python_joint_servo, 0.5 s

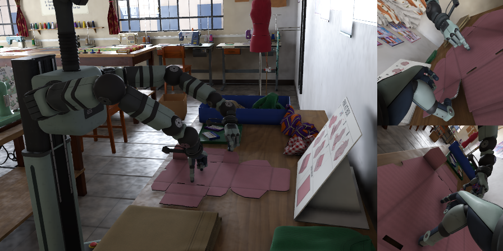R joints 108 16 37 81 2 -29 -90, 535 -34 11, 2 2 -100, 8 100 2, 62, tips 12 -13 102, 13 85 105, 5 37 63, -8 34 56. L joints 93 32 53 60 -2 -42 -94, 628 133 36, 11 -31 -94, -30 89 -33, 33, tips 12 -7 92, 13 -69 92, 5 -36 63, -9 -34 56. Torso joints 650. Base. Camera 869 -1232 577, -27 92 -29, 96 27 -4
right.servo_j([1.877, 0.287, 0.649, 1.411, 0.034, -0.506, -1.567])
right.gripper.move(0.062)
right.move_thumb(0.012, -0.013, 0.102)
right.move_index(0.013, 0.085, 0.105)
right.move_middle(0.005, 0.037, 0.063)
right.move_ring(-0.008, 0.034, 0.056)
left.servo_j([1.624, 0.554, 0.927, 1.041, -0.033, -0.738, -1.649])
left.gripper.move(0.033)
left.move_thumb(0.012, -0.007, 0.092)
left.move_index(0.013, -0.069, 0.092)
left.move_middle(0.005, -0.036, 0.063)
left.move_ring(-0.009, -0.034, 0.056)
torso.move(0.650)
base.move(0.000, 0.000, 0.000)

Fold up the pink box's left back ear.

right.servo_j([1.850, 0.280, 0.644, 1.390, 0.031, -0.511, -1.575])
right.gripper.move(0.046)
right.move_thumb(0.010, -0.005, 0.104)
right.move_index(0.014, 0.075, 0.107)
left.servo_j([1.664, 0.486, 0.965, 1.105, -0.026, -0.647, -1.576])
left.gripper.move(0.028)
left.move_thumb(0.015, -0.012, 0.090)
torso.move(0.649)
base.move(0.000, 0.000, -0.001)
